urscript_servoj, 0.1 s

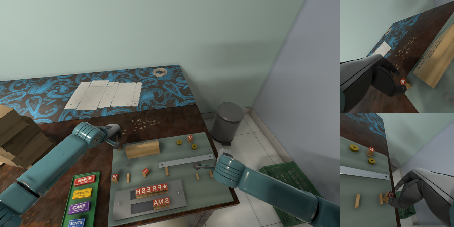R joints 13 39 -46 118 -6 -92 89, 379 -256 811, 1 0 -100, 78 -62 1, 17, tips 15 25 124, 15 69 126, 6 43 73. L joints 42 22 -50 73 26 -52 25, 576 149 810, 0 0 -100, -96 27 0, 20, tips 15 -23 124, 15 -71 125, 6 -43 74. Torso joints 362. Base. Camera 129 -14 1420, 69 -12 -72, -18 -98 0
servoj([0.2197, 0.6781, -0.8078, 2.0512, -0.0976, -1.6081, 1.5603]) # right
rq_move(211) # right
set_thumb([0.015, 0.025, 0.124]) # right
set_index([0.015, 0.069, 0.126]) # right
set_middle([0.006, 0.043, 0.073]) # right
servoj([0.7370, 0.3816, -0.8691, 1.2670, 0.4599, -0.8993, 0.4291]) # left
rq_move(203) # left
set_thumb([0.015, -0.023, 0.124]) # left
set_index([0.015, -0.071, 0.125]) # left
set_middle([0.006, -0.043, 0.074]) # left
set_torso([0.362])
set_base([0.000, 0.000, 0.0000])

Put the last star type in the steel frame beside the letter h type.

servoj([0.2201, 0.6783, -0.8081, 2.0509, -0.0969, -1.6070, 1.5592]) # right
set_middle([0.006, 0.043, 0.074]) # right
servoj([0.7379, 0.3691, -0.8730, 1.2317, 0.4643, -0.8821, 0.4183]) # left
rq_move(206) # left
set_index([0.015, -0.069, 0.125]) # left
set_middle([0.006, -0.044, 0.074]) # left
set_base([0.000, 0.000, 0.0001])
